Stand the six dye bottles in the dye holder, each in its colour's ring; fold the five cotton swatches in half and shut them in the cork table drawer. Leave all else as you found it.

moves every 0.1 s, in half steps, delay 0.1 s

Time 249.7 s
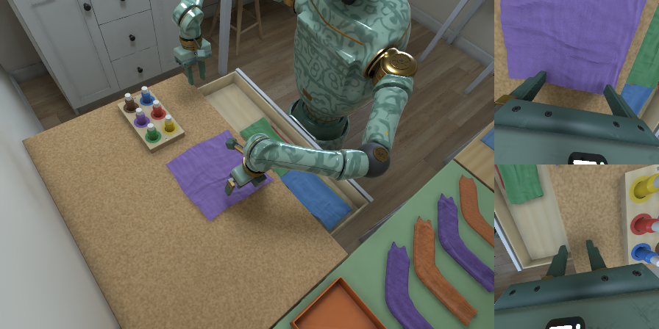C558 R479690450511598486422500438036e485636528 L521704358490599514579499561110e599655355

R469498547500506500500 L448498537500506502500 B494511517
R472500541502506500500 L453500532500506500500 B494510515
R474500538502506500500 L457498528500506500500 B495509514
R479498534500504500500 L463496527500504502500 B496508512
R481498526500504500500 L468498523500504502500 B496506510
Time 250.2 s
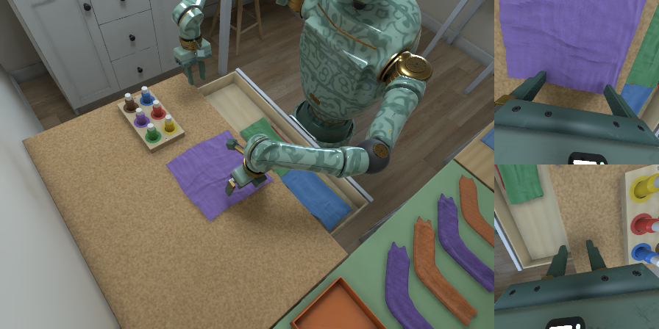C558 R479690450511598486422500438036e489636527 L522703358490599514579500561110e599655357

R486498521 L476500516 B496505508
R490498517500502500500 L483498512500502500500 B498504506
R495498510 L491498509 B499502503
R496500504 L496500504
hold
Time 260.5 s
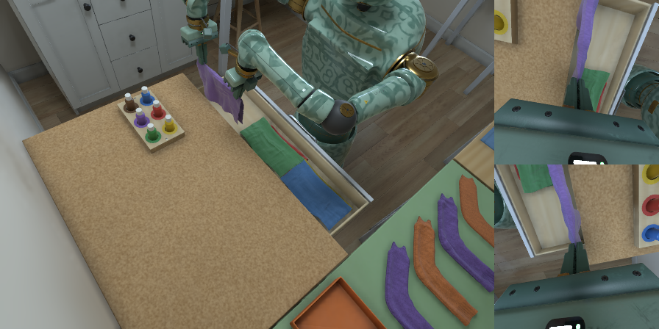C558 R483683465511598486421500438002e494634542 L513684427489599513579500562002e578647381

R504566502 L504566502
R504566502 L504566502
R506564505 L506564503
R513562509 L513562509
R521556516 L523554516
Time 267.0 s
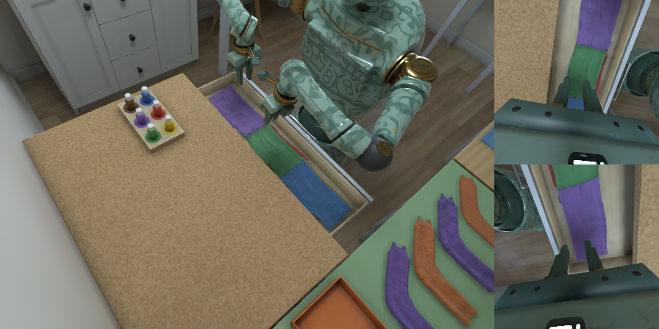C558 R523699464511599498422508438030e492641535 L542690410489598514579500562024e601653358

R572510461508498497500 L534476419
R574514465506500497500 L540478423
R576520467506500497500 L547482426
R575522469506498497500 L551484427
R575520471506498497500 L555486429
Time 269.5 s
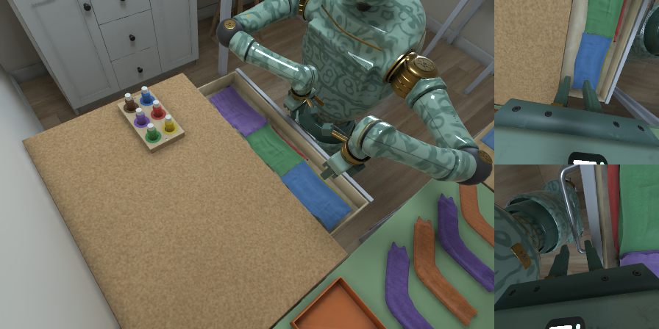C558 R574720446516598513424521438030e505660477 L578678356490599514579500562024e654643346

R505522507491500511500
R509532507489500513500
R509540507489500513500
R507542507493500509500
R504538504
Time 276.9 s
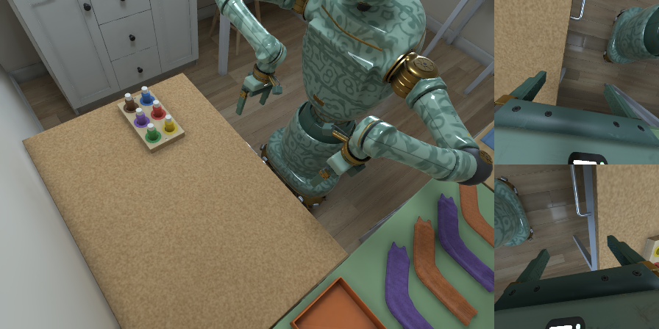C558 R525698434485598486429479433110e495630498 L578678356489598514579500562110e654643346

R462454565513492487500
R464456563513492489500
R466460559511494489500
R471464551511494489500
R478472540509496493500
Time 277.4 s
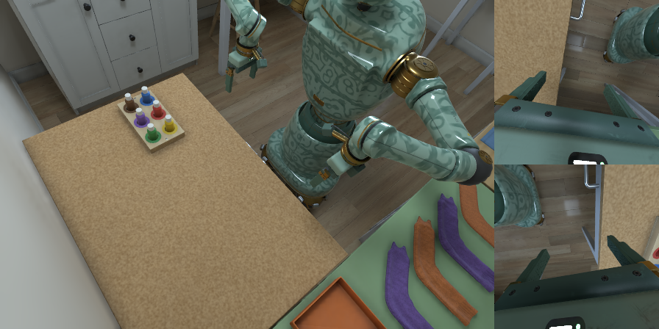C558 R515687450497600496432495427110e493625519 L578678356489598514579500562110e654643346

R485480529506498497500
R492490517504498498500
R497496506
hold
hold
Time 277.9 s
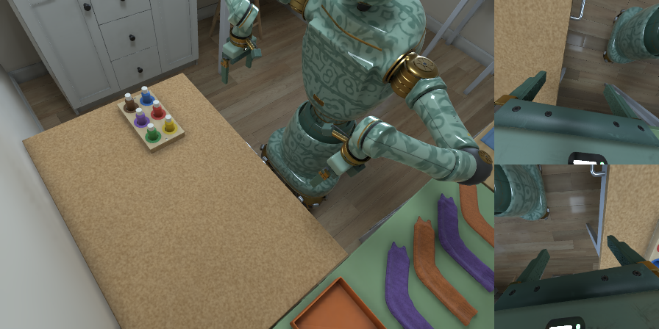C558 R512683456500600500434500425110e494623525 L578678356489598514579500562110e654643346

hold
hold
hold
hold
hold
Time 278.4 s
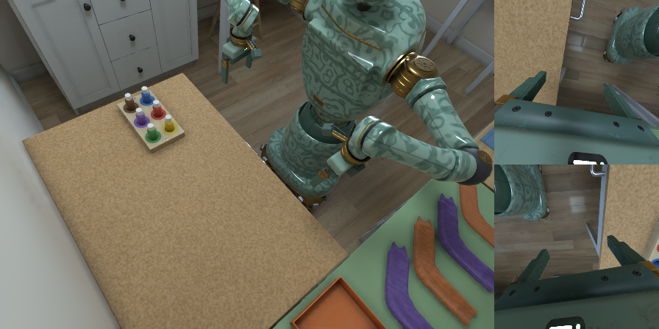C558 R512683456500600500434500425110e494623525 L578678356489598514579500562110e654643346

hold
hold
hold
hold
hold
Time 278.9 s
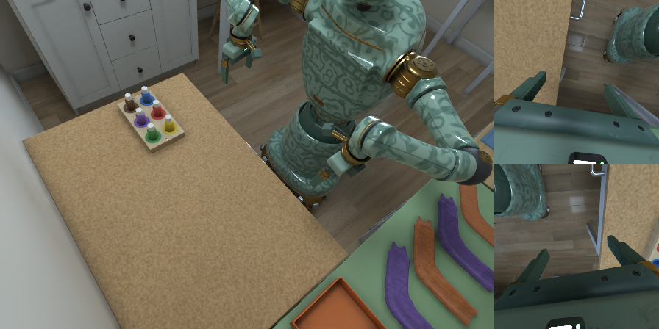C558 R512683456500600500434500425110e494623525 L578678356489598514579500562110e654643346

done
